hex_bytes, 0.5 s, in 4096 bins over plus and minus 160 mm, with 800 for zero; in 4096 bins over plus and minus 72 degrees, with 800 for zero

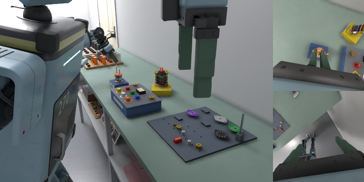R 78 107 326, 0 100 0, -2 0 -100, 110. L -150 368 1449, 46 86 20, 41 -1 -91, 11. Base. Camera 547, -2 37 93, 100 4 0

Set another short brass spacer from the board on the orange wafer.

80080080080080080000079074B8957EB7FE811EC8800800800
